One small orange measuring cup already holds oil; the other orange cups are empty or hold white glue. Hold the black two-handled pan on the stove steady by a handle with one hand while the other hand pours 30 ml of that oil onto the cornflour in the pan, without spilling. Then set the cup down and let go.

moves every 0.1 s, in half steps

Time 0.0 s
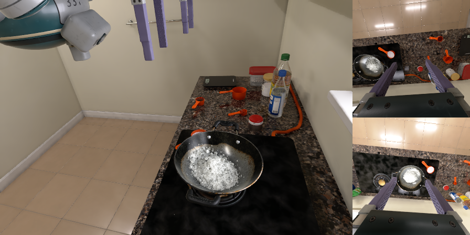C533 R484529362500600500526500597080e441492335 L504536450500600500525500597080e467490489

R500500500500500500460 L500500500500500500496
R503504496 L500506504501504497500
R504510489500502496500 L501514511504510494500
R509522478499504494500e483502475 L502528521509518491500
R514532464499504489500e478498464 L503540534512528488500
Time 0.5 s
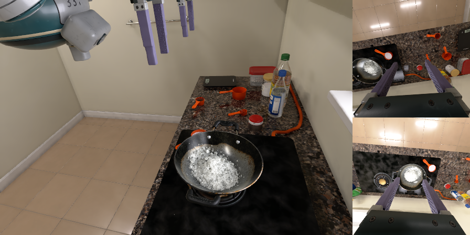C533 R485533359503600499527500596058e440493332 L504541454505600504534495594076e466491491

R520540450499506485500e472504456 L506556548518542482500
R524546435499508480500e464516451 L508568561525552479500
R531554418497508479500 L510578573536562478500
R533558405495508480500 L510582582542568477500
R533552401496508482500 L509582587548572481500
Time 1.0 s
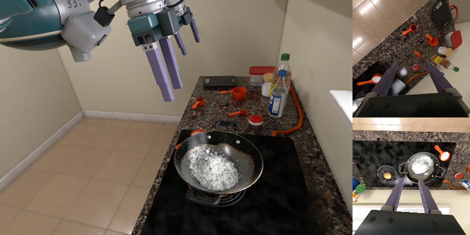C533 R492546339519598496533497594040e431497321 L507560472531592522572462558076e457498502

R531544404495506485500 L509578587553572485500
R526532418493504490500 L510570584559568489500
R520526432 L509566585563566491500e479516512
R515518448495502498500 L510564582567564496500e486518507
R510512466 L510560580569560499500
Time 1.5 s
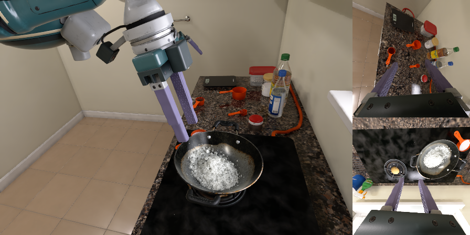C533 R497553321525597492536499593040e428500318 L509578493557571541582446481076e450503507

R505506482 L509558576571556503500
L508554574572554502500
R502500499 L507550568572550502500
L507546559569544504500
L508538547557536503500
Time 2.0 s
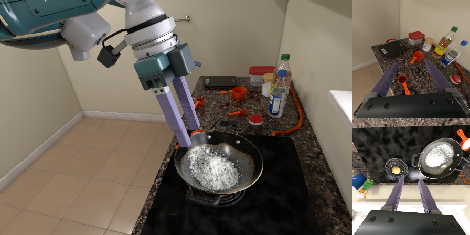C533 R498554320525596491536499593040e428501319 L511591511576544548561480423076e451514503

L505530538546528502500
L503522525534520501500
L504514516523512502500
L502508508513506500500
hold
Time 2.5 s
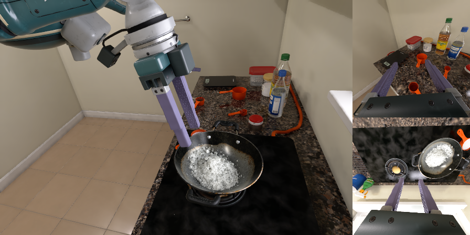C533 R498554320525596491536499593040e428501319 L512596516582534546549500413076e451522498

hold
L501498502
hold
R500504500 L500504500
R500512500e501518502 L500514500e496514502
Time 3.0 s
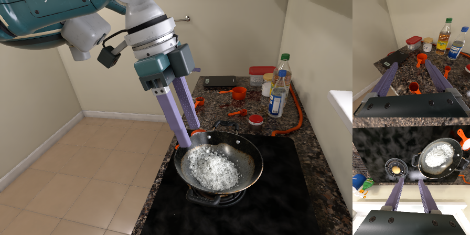C533 R498554320525596491536499593040e428501319 L512596516582534546549500413076e451522498

R500526500e501532502 L500526500e496526504
R498540501e501542502 L500538500e497538504
R500550500e501546502 L500550500e500548496
R500554500e501548502 L500554500e501552493
R500548500e501544502 L500548500e501546497
